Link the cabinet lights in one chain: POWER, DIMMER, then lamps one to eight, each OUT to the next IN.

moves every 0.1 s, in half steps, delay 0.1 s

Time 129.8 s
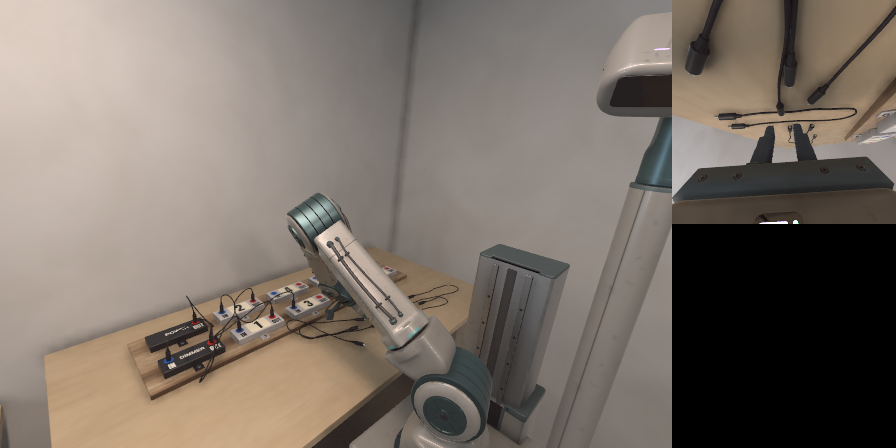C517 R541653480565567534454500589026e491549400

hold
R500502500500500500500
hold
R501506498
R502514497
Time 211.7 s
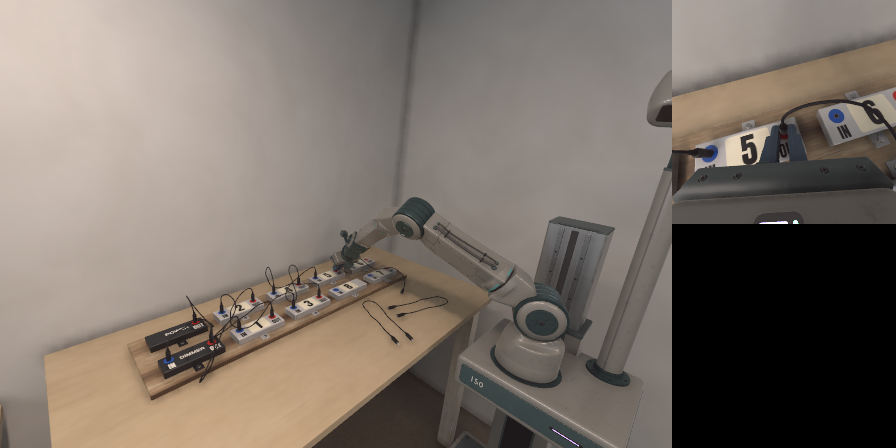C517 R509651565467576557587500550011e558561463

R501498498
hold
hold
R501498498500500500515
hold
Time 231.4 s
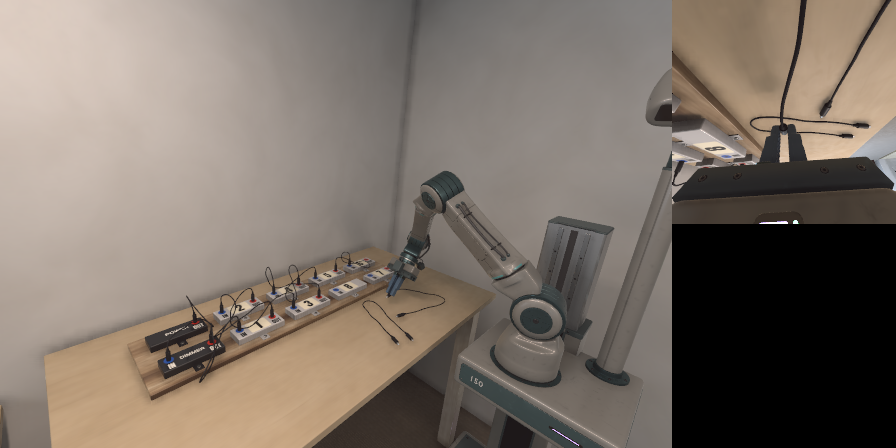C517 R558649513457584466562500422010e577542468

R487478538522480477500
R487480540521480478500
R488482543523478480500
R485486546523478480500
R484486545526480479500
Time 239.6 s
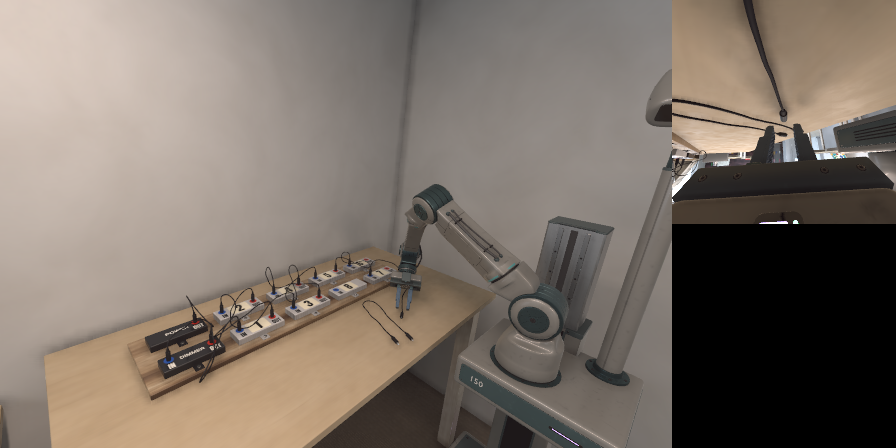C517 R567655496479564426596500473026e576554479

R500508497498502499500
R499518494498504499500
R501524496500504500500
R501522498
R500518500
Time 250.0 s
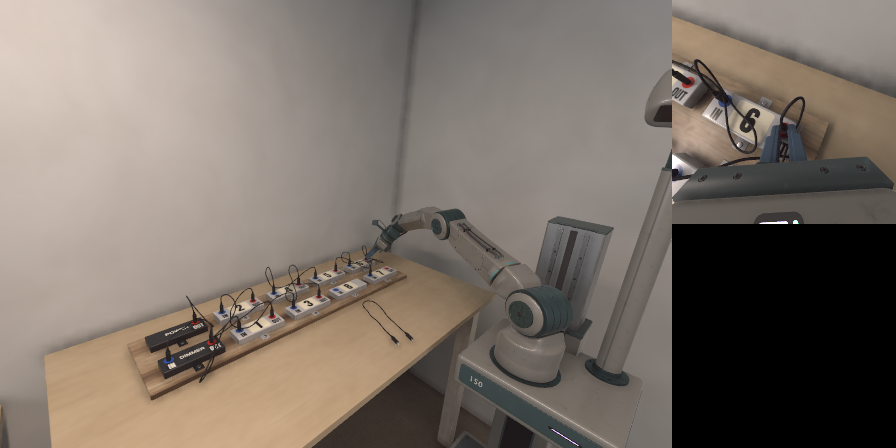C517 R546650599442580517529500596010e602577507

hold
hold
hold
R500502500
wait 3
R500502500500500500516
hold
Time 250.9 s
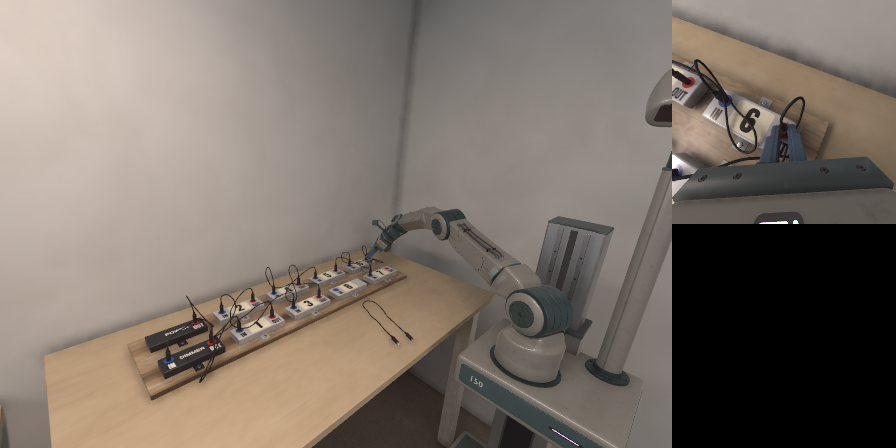C517 R546650599442580517529500596010e602577507

hold
hold
R502498497
R512482494
R520466490500502497500
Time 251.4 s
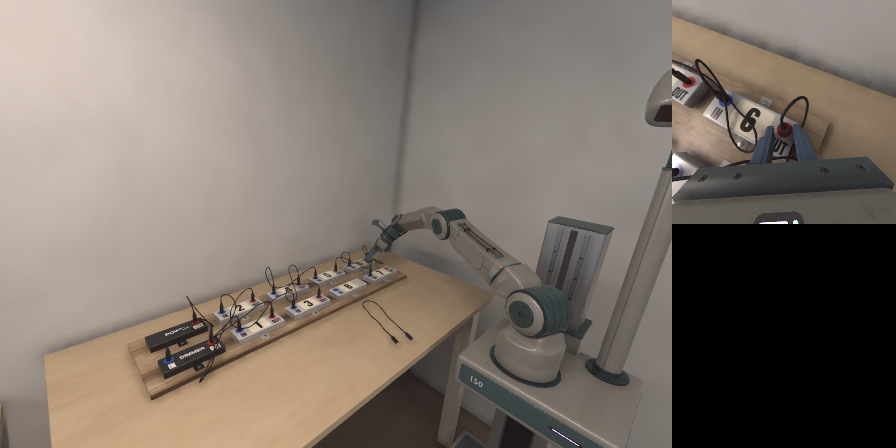C517 R546649598442580517529500596026e602577507

R524456485497506490500
R521456476495510484500
R517458468491516476500
R516464462487520470500
R510468453486520469500
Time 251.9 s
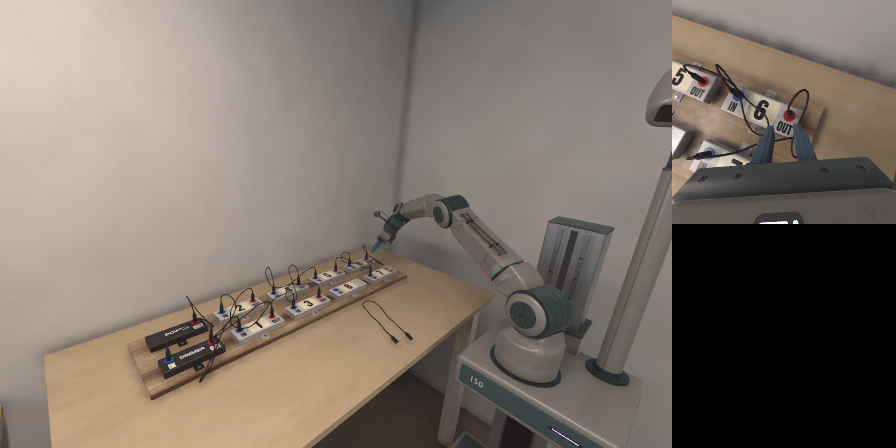C517 R552638593456588518538500593026e599564501

R510472440486520469500
R510474427484520471500
R508476416483520470500
R505482404482520471500
R503486392482520471500
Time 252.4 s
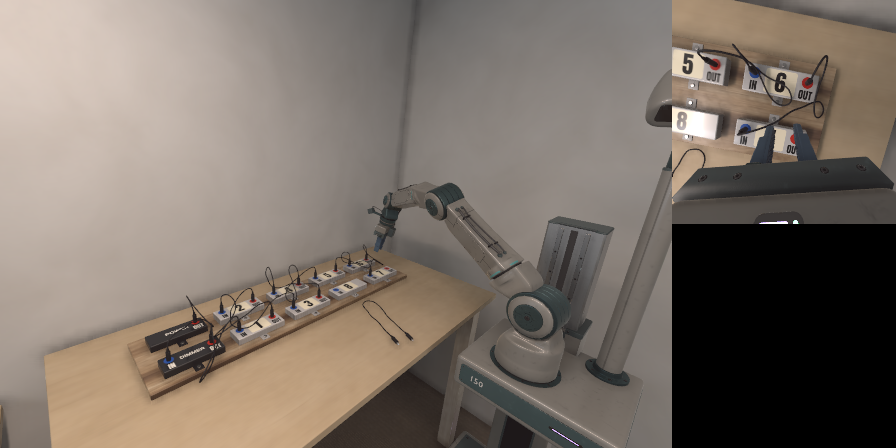C517 R554631575484598510554500584026e588553488

R504490385480520473500
R502496381479518474500
R500502380480516477500
R500504380480516480500
R501506383482516481500
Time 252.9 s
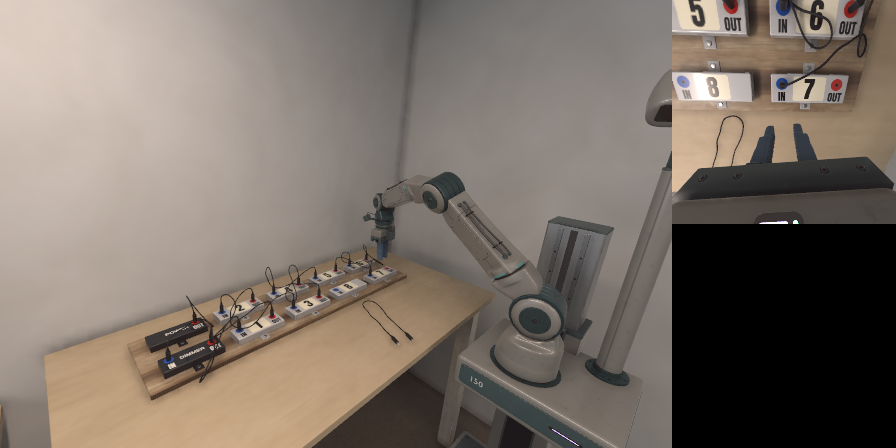C517 R555629544506600495567500574026e579543470

R499510382480516483500
R497514380480514483500
R497516380480514483500e483486450
R499518382479514484500e483490452
R499522382479516484500e487492460
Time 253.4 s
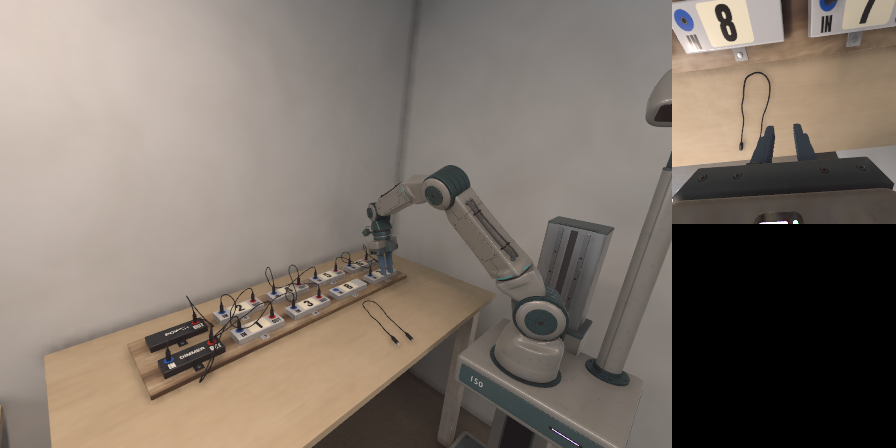C517 R555631513520595477577500564026e575537456

R498526383479516484500
R498528383478514486500
R498532386476514485500
R499538389475516486500
R498546393474518485500
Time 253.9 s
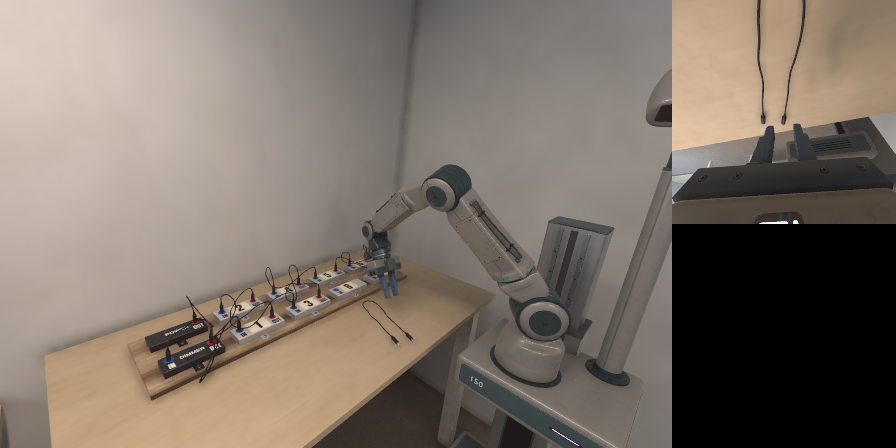C517 R555638483528585456585500553026e572535447

R499550402471520486500
R498558419471520486500
R499558442472518487500
R498548469479514492500
R500532487485510496500
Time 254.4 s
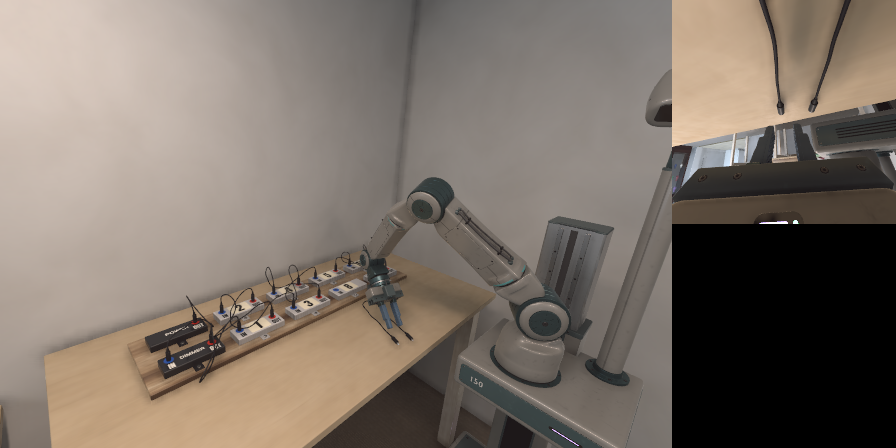C517 R555651461529567432592499539026e564544449

hold
hold
R500502500500500500500
hold
R500504500
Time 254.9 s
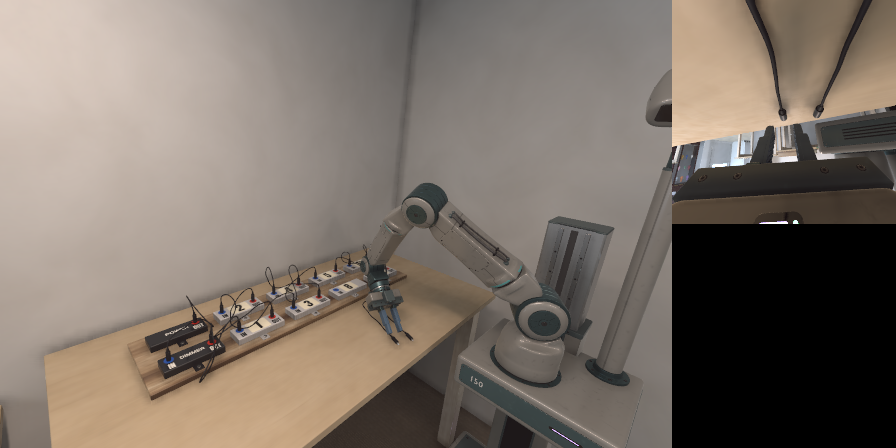C517 R555654461527564428593500536026e562549452

R501510496500498500500
R502520494500496500500
R501526496500496500500
R501526498
R501520498
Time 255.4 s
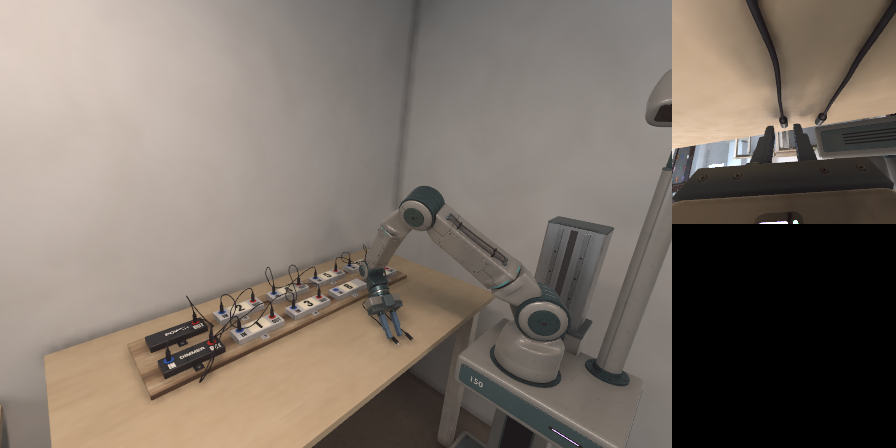C517 R555658460529564429593500538026e560551452

R500514500
hold
hold
R500504500500500500493
hold
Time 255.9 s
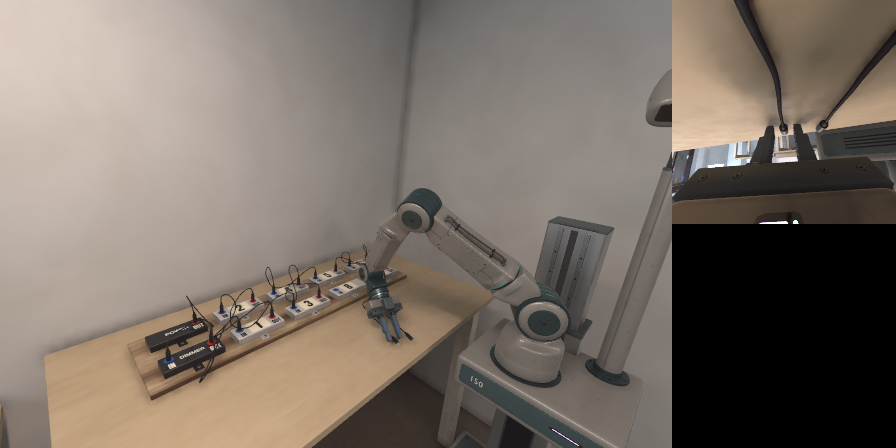C517 R555660460529564429593500538026e559552453

hold
hold
R500504500503500500480
hold
hold
R500504500500500500500
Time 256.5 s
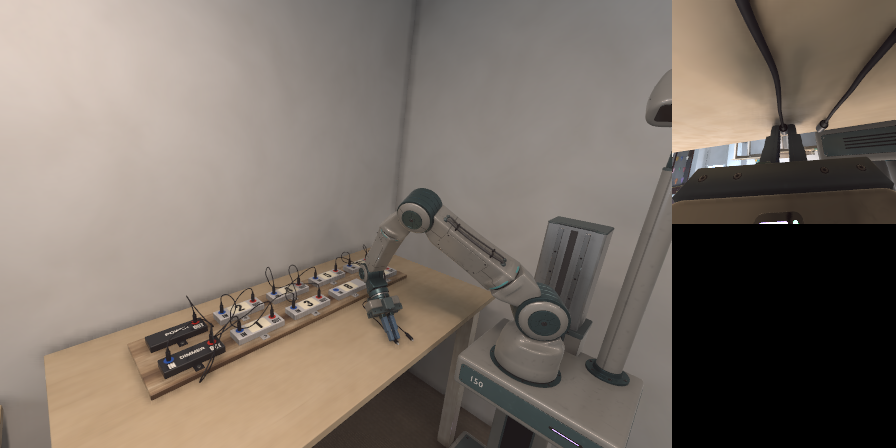C517 R555660460529564429593500538010e559552453

hold
hold
R500488503503498502500
R501470506508494503500
R502452517517488508500
R504446528524482511500
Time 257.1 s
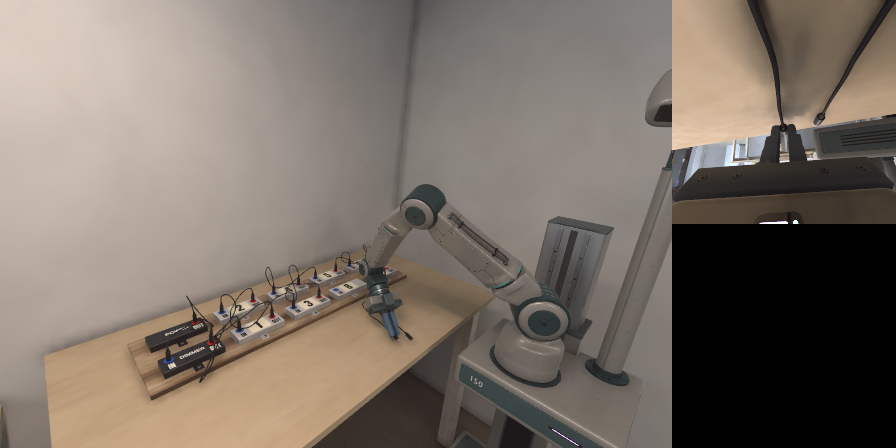C517 R555656461530567432592500540010e561549451

R505446544528478513500
R508448556528478513500
R508454569526478515500
R510458577527478518500
R510462587526480519500
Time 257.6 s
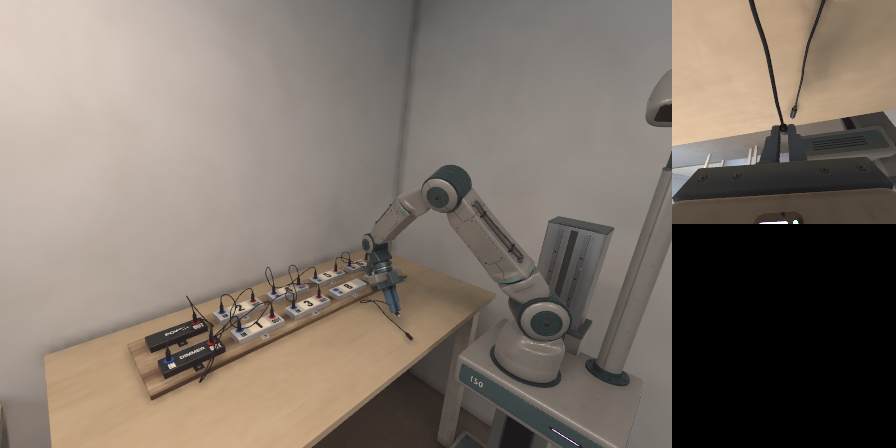C517 R556642475530585457582500557010e571535443

R511464596526480519500
R512470604526478519500
R512474607524478521500
R513478610522480521500
R513482612522480521500
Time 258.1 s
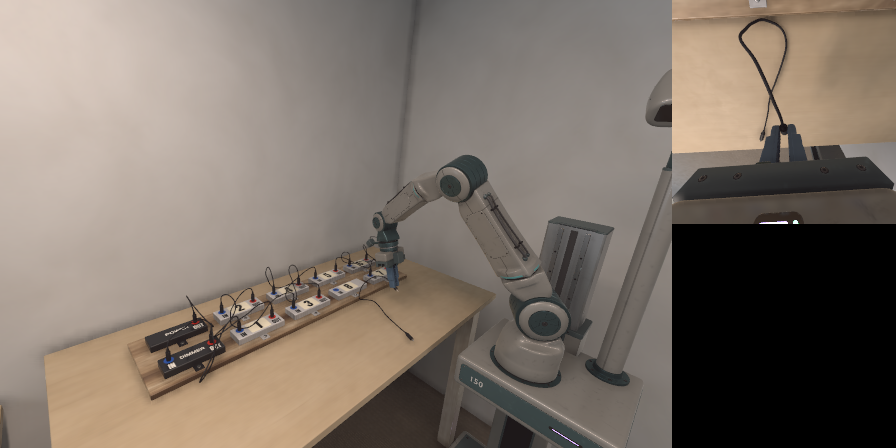C517 R559633501518597482570500572010e580529445

R512488614520480523500
R511490611519480524500
R513494612519478524500
R513498612519478524500
R511504611518480526500
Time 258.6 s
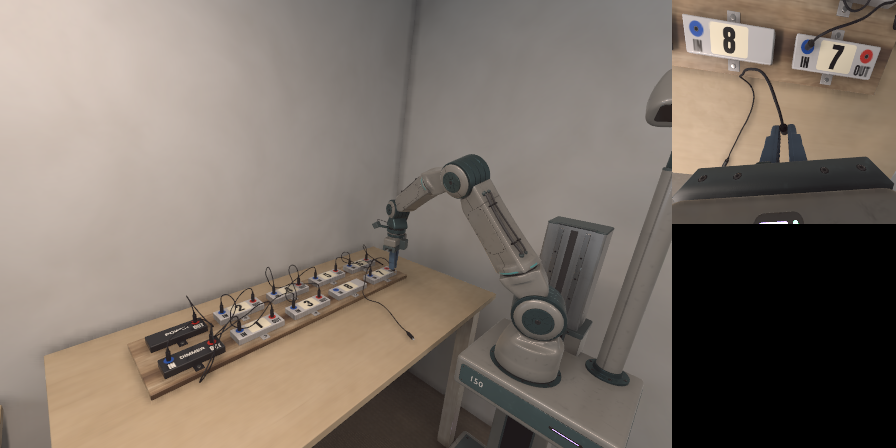C517 R562630531499600501555500584010e587529456

R511506608517480528500
R510510603516480529500
R510514597514478531500
R510520587513478530500
R508524579512480531500e544536568
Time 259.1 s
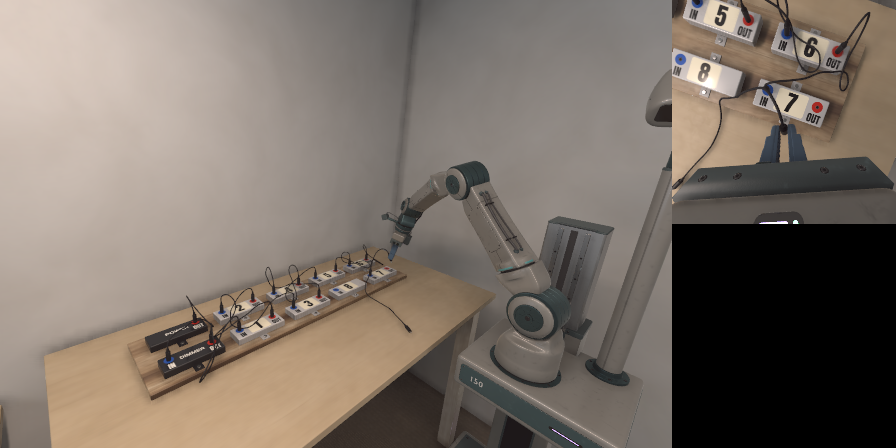C517 R565632559472595511538500593010e596534474

R505528566509480532500
R502534557509478532500
R502538544509478532500
R502538531507480530500
R500532517505486524500
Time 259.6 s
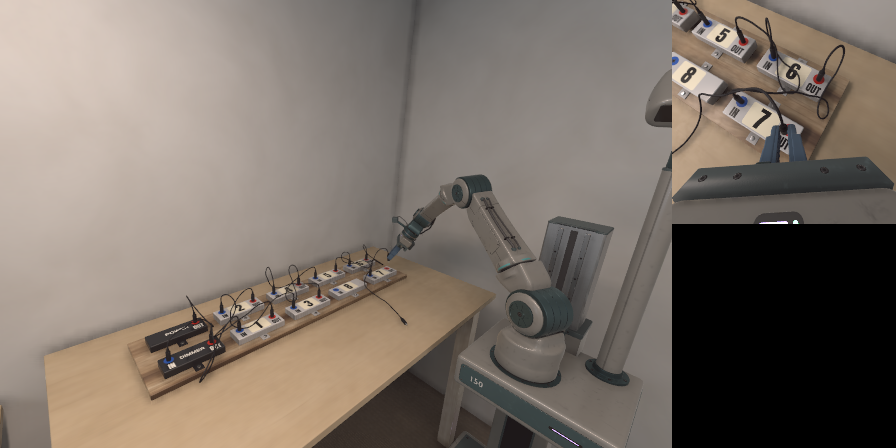C517 R567640574445583511519500598010e609545491

R498524506501490516500
R497514500
R500506500500498503500
hold
hold
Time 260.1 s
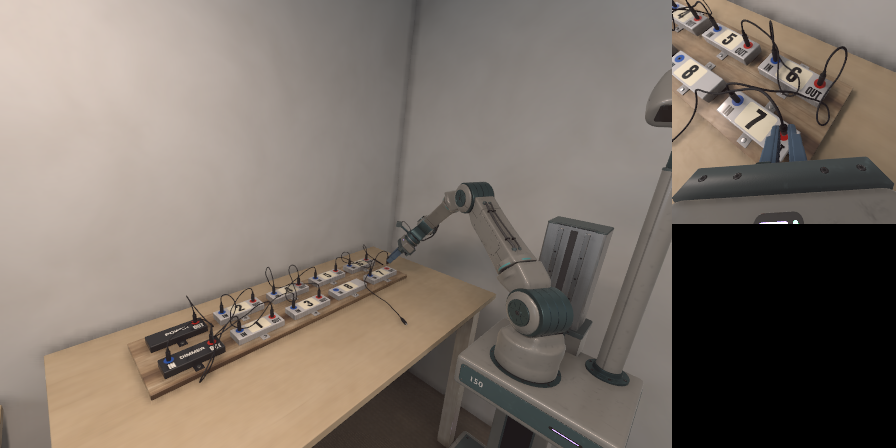C517 R566643576437577509513500599010e615551498

hold
hold
R500502497
R500504497
hold
hold
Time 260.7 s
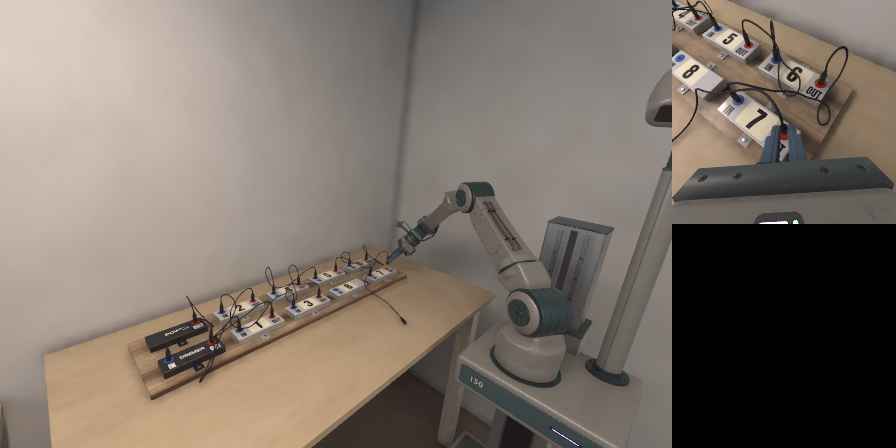C517 R566644576437577508513500599010e615551498

hold
R498506499
R498512499
R498516499
R500516500
R500516500
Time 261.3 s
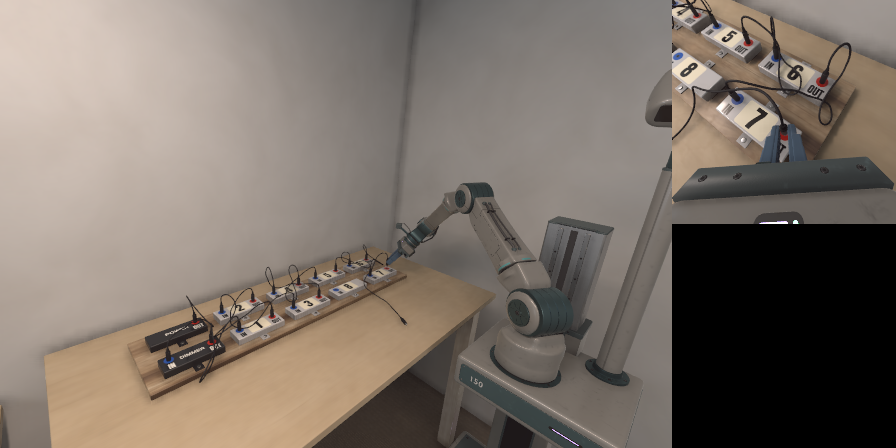C517 R566646576437577508513500599010e615552498

R500520500
R500524500
R500528500
R500532500
R500534500
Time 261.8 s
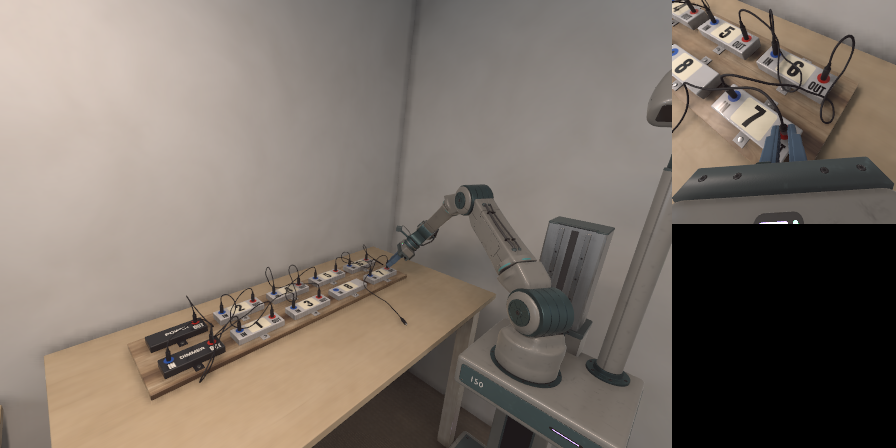C517 R566649576436576509513500599010e616554500

hold
R498528499
R500518497
R500508497
R500504497
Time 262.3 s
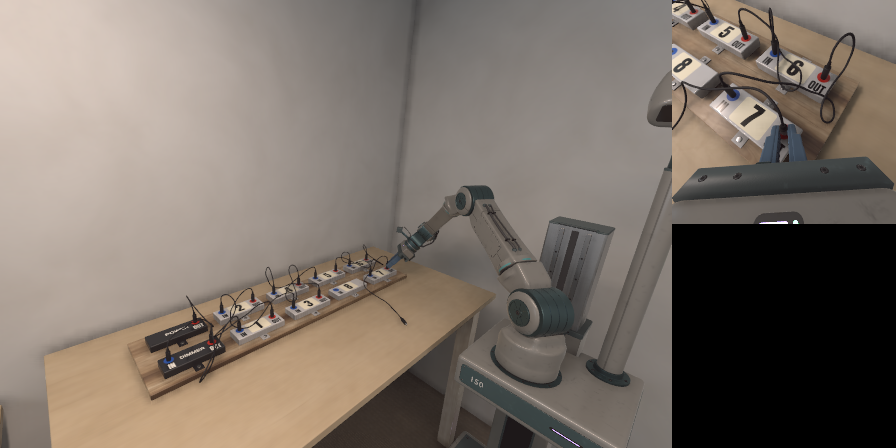C517 R566649576435575509513499599010e616554500

R500500497
hold
hold
R501500498498500499516
hold
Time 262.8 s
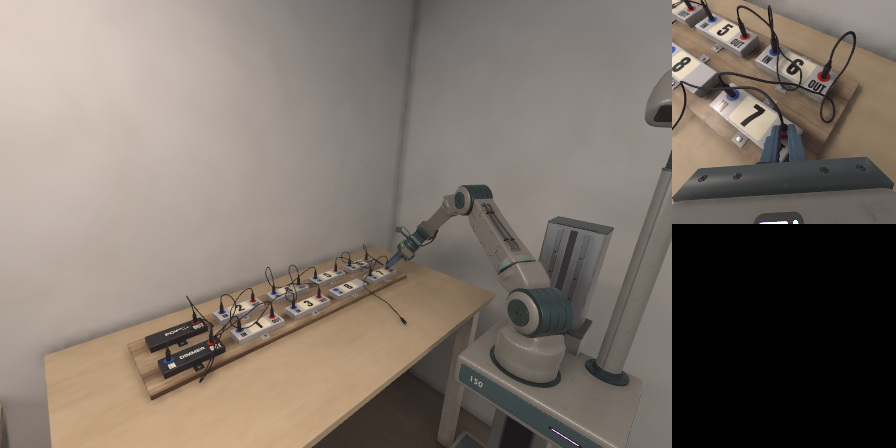C517 R566649576437577509513500599010e615554499

hold
hold
R504494498
R512482497
R522468494500504497500
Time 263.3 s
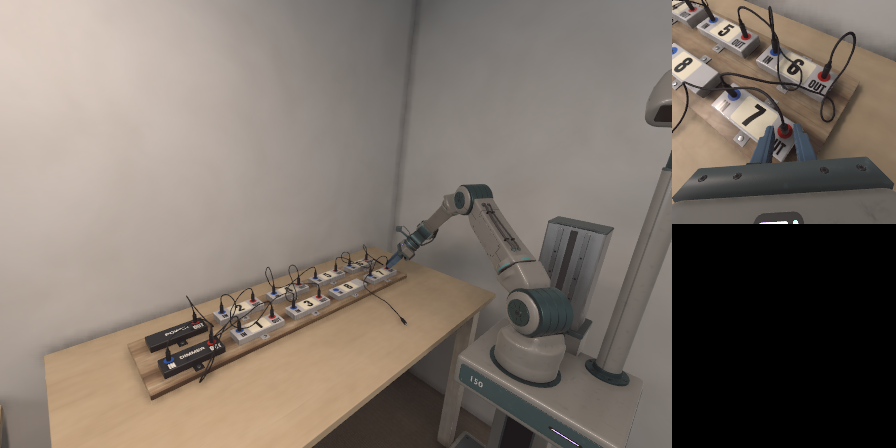C517 R567648575437577508513500599026e615553499

R526460489498508489500
R521460486497514480500
R513466482495520474500
R511472478493522472500
R508474473492522471500
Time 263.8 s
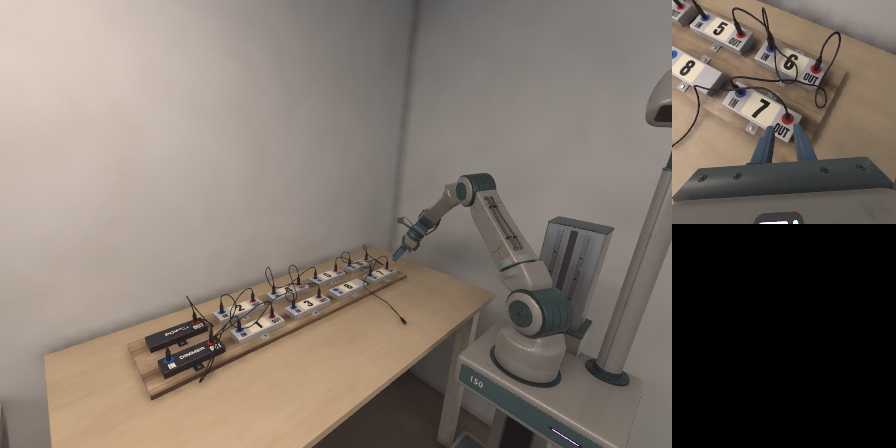C517 R572638572451586513525500597026e612544491

R508476466490522470500
R504478461489522472500
R502482454488524473500
R501484448486524472500
R498488443486522472500
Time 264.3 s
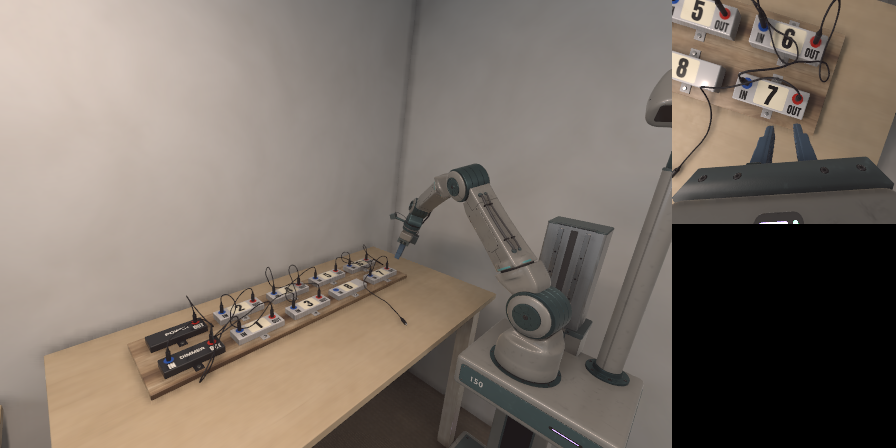C517 R574632562477597511545500589026e599537478

R497490438485522474500
R497494430482524474500
R495498424482524474500
R493504420481522476500
R491508416480522477500
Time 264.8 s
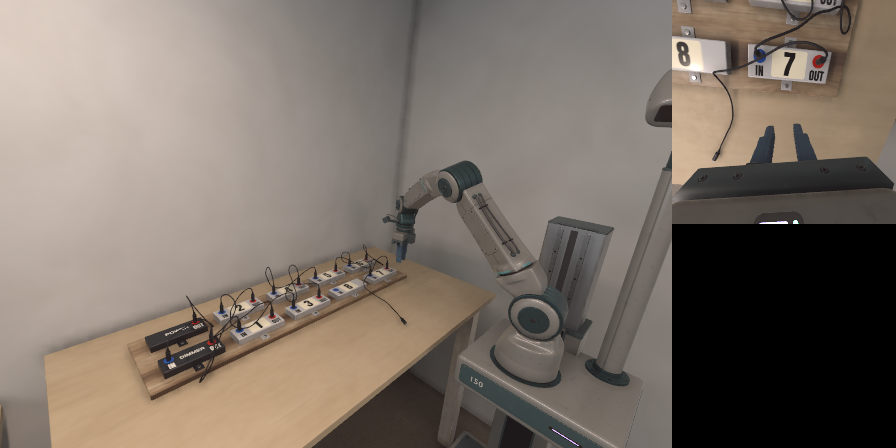C517 R573630544502600499562500578026e588534467

R492510414478522479500
R492514411477522478500
R490518410476522479500
R488524409477524480500
R488526409476524482500
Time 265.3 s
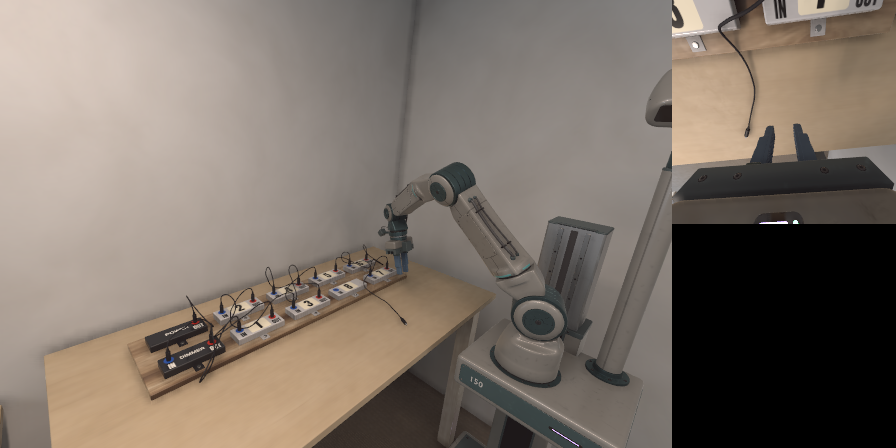C517 R571633521519595477577500564026e580535460

R490530410473522482500
R491534416472522484500
R492538421474522485500
R491540428472522487500
R491544436472524487500
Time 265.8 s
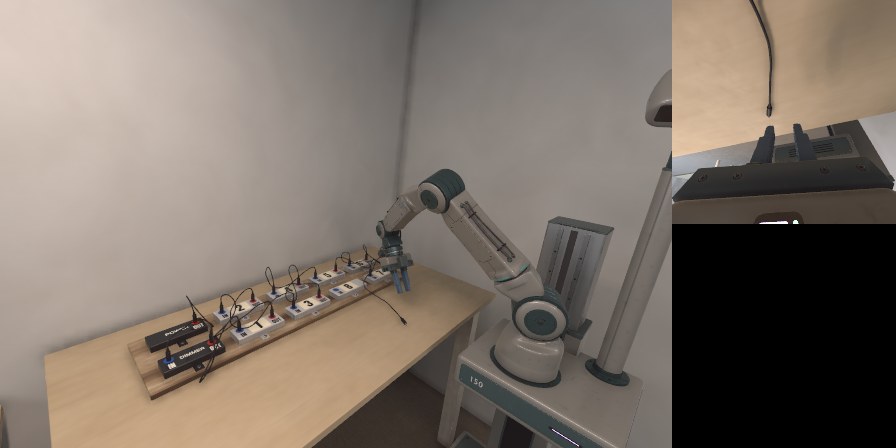C517 R568641498526584452588500547026e573540458

R493548450471524488500
R494550461472522491500
R496544475476520492500
R498534486482514494500
R499520494490508497500
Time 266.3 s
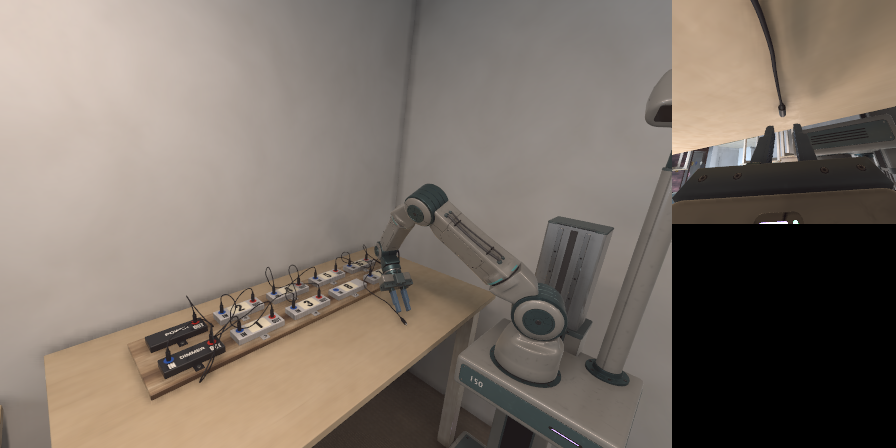C517 R567652487522567429596499529026e567551466

R501510498496504499500
hold
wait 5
R500500503
hold
R500502500
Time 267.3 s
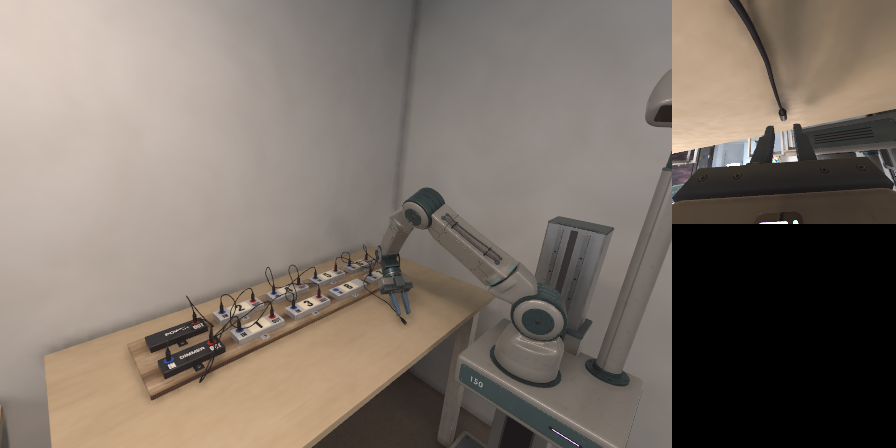C517 R567654487520564426597500526026e567555469

hold
R501504498
R501512496
R503522492
R502526494
R500526497
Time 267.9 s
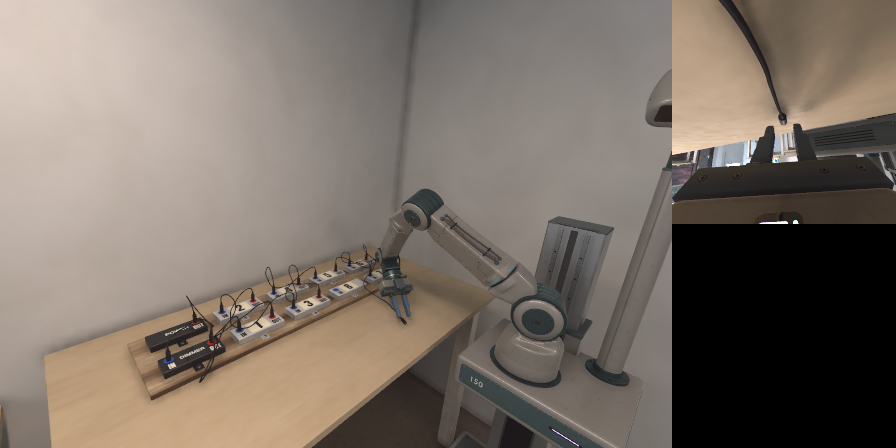C517 R567657486520564426596500526026e566556469

R500520500
R500514500e491512498
hold
hold
hold
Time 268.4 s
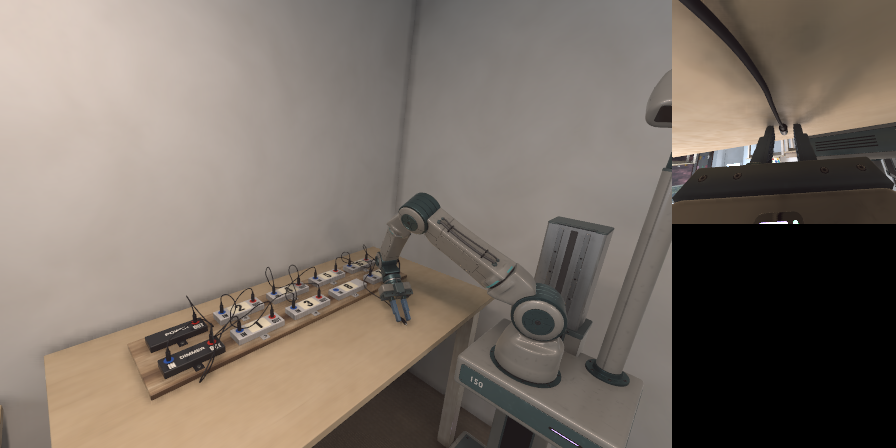C517 R567660486520564426597500526026e564559470

R500504500500498500493
hold
hold
hold
R501504498500500500480
hold
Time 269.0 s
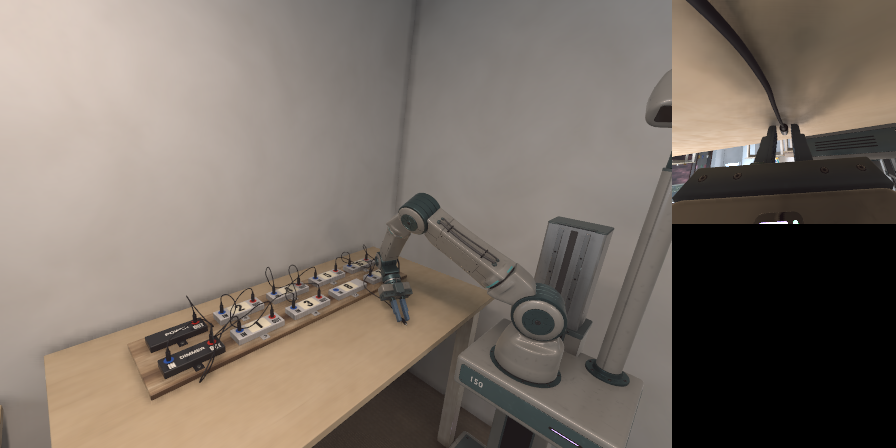C517 R567660486521564426596500527020e564559470

R503504500501500498500
hold
hold
hold
R500490500504500501500
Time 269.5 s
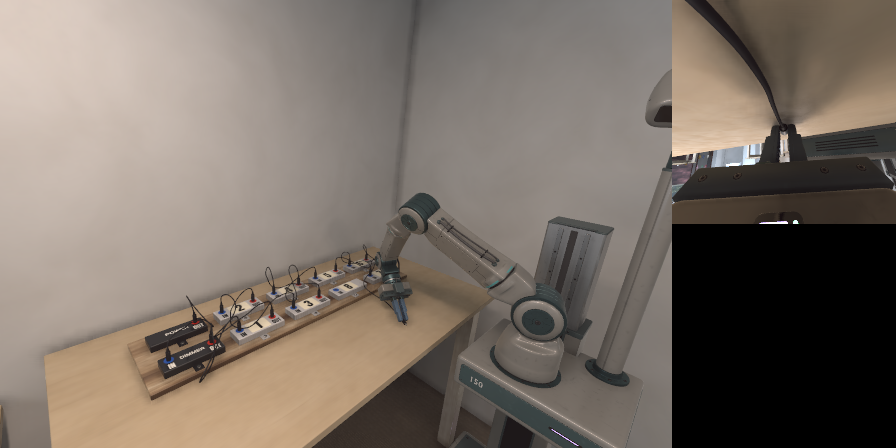C517 R567660486520564426596500527011e564559470

R496476502509498502500
R487464508521496506500
R478462513528494509500
R470460517534494511500
R463464522534494511500
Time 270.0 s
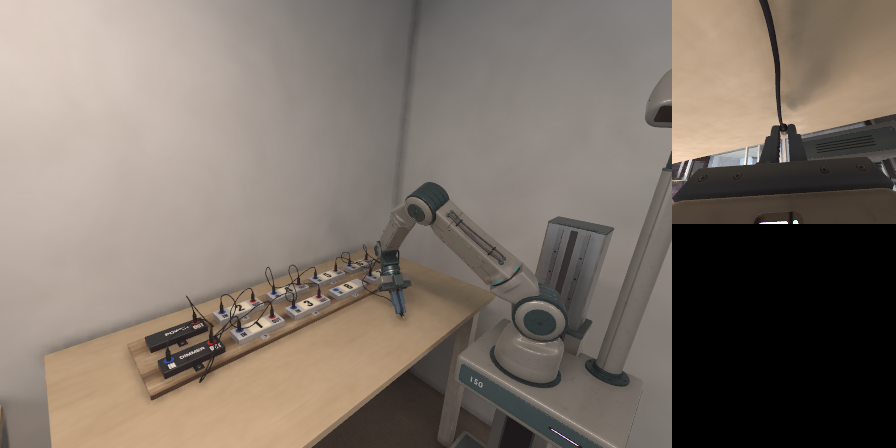C517 R564652488519576438596500529011e567550463

R456468529536494512500
R449472532536494512500
R444474535536494512500
R440476537536494512500
R437478540535494514500
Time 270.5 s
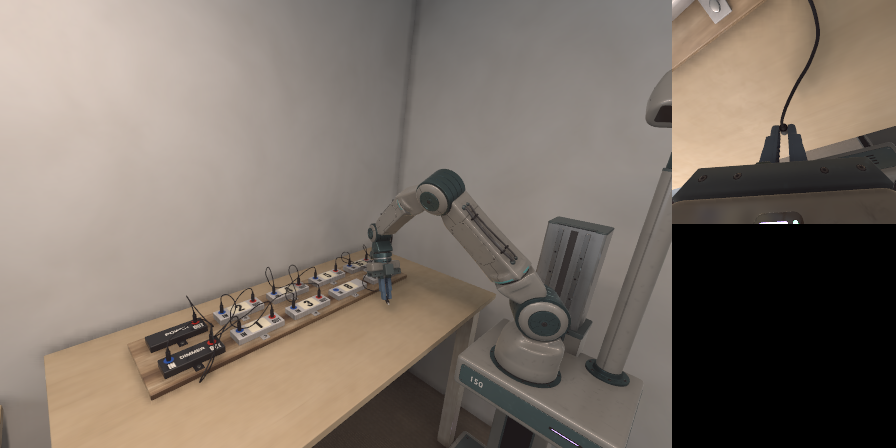C517 R551644496512594467594500535011e570539450

R436482539535494514500
R433484540535494514500
R432488541535494514500
R433492542534492515500
R434494541534492515500
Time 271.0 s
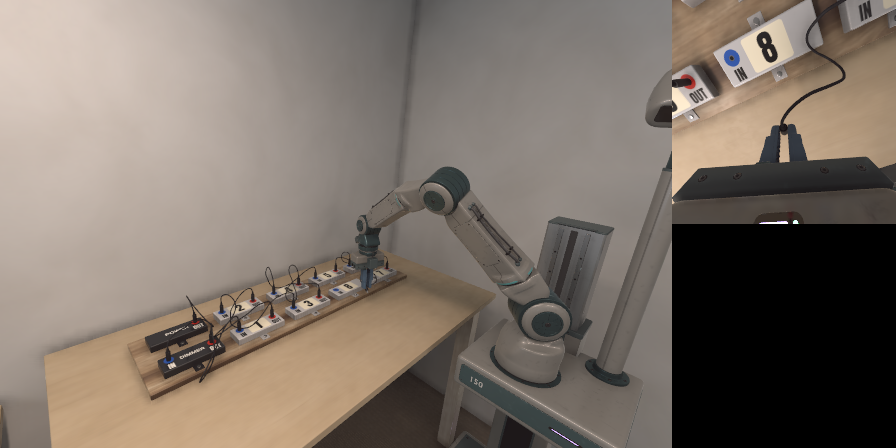C517 R533640507501600498592500540011e570536442

R436496539534494515500
R440500537534494515500
R444504535534494518500
R449506532534494518500
R455508526534494518500
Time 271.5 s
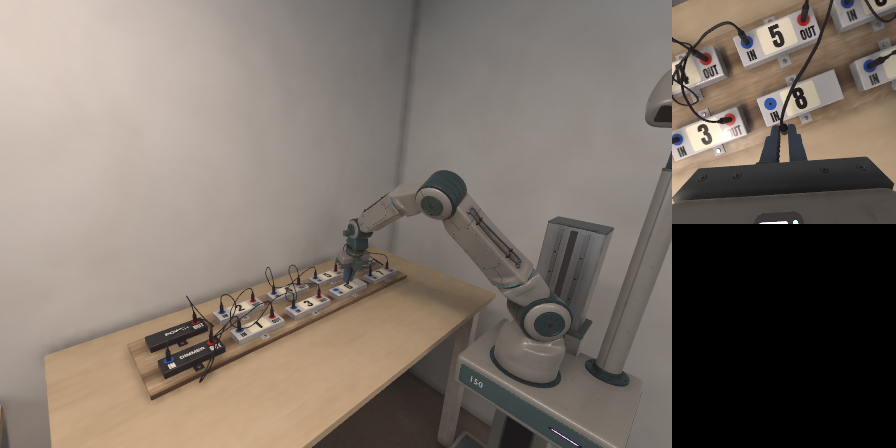C517 R517639517486595527589500545011e566538437

R462512524532494517500
R470516520532494517500
R476518515532494517500
R486516509525494514500
R495512504514498508500
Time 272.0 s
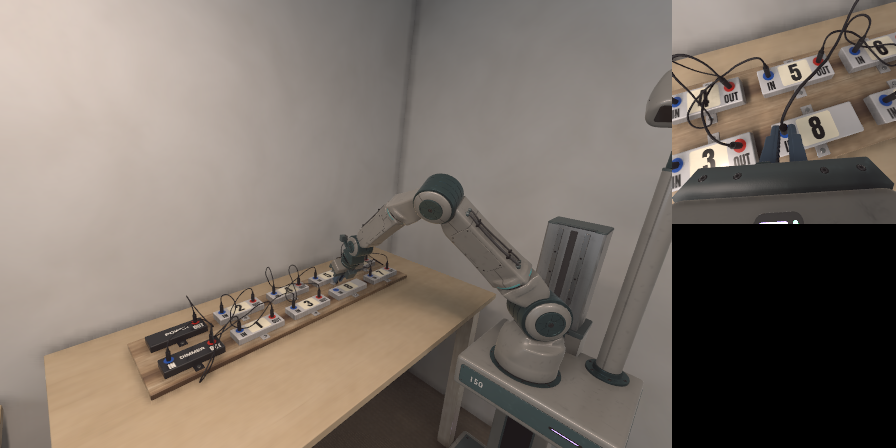C517 R508643522470580552587500550011e564540435

R499506502506498505500
hold
hold
R500502500
hold
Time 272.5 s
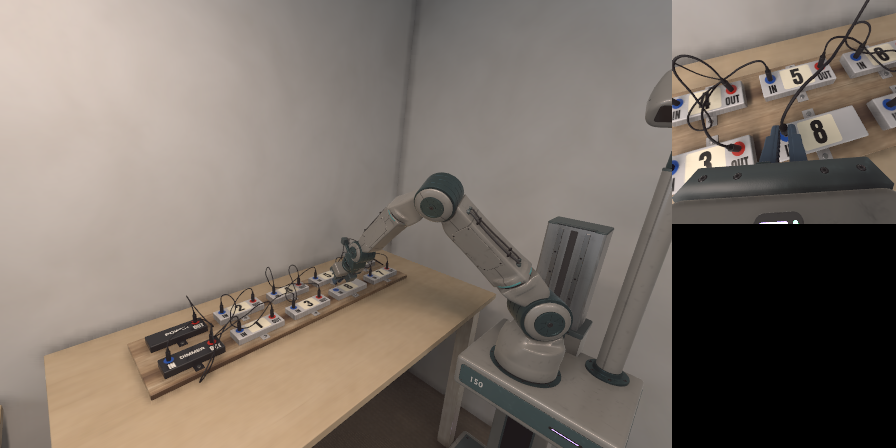C517 R508643522467577555586500551011e565539436

hold
hold
hold
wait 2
R503510500
R504516501
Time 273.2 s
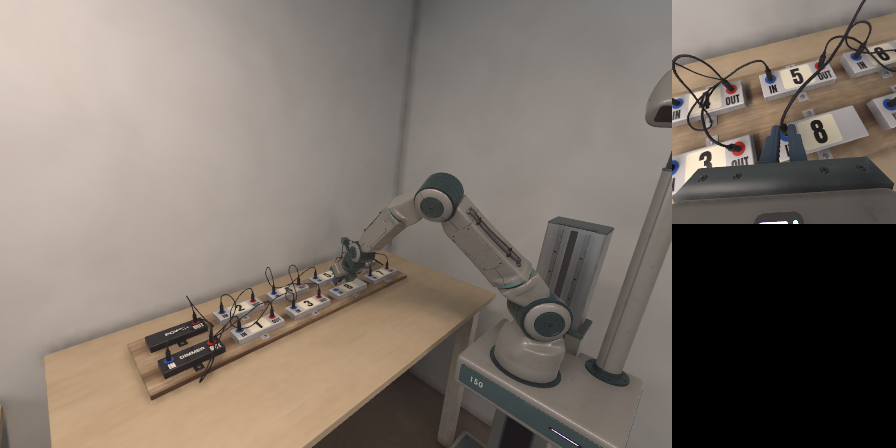C517 R508644522467577555586500551011e565540436

R504518501
R503516500
R501518498
R500522500
R500524500
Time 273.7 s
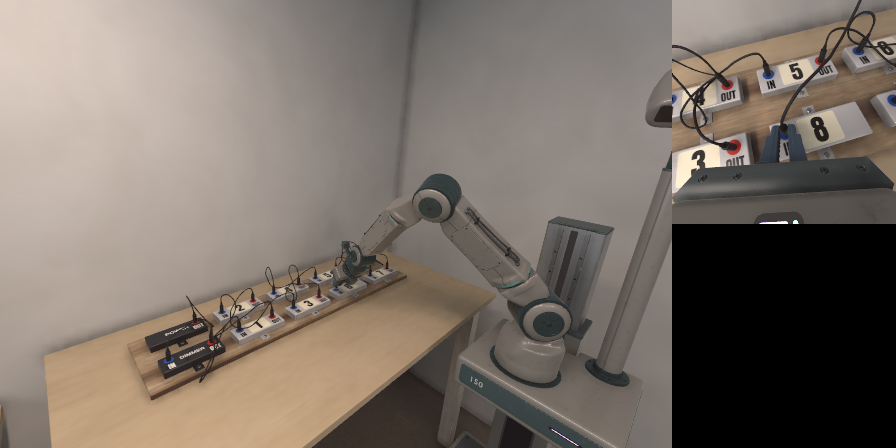C517 R509647522467577555586500551011e564541439

R500528500
R500532500
R500534500
R500532500
R501524498
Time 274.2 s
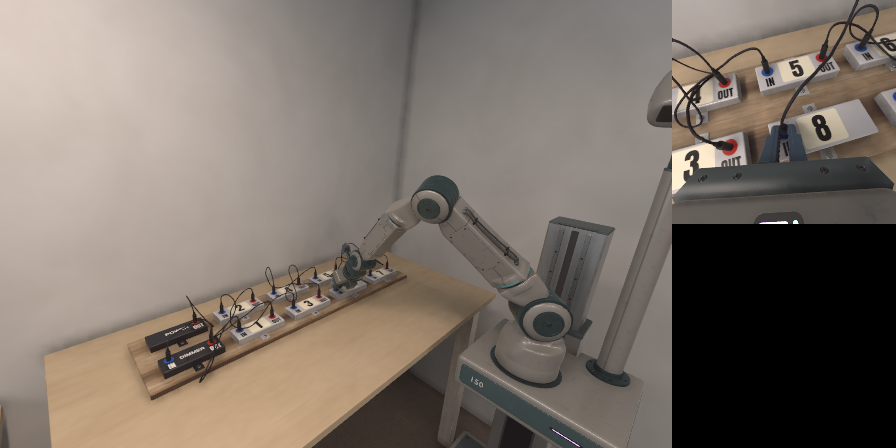C517 R509650522466575556586500551011e564542441

R501514498
R501506498
R501502498
R501498498
hold
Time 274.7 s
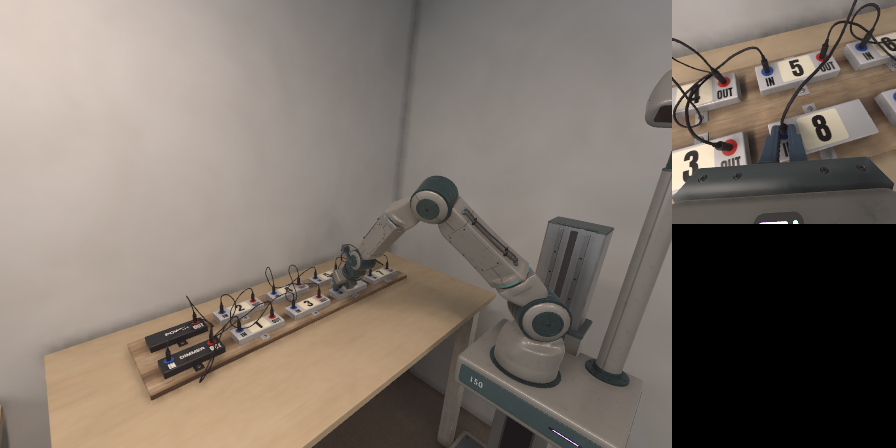C517 R509650522467576555586500551011e564542440

hold
R500502500
hold
hold
hold
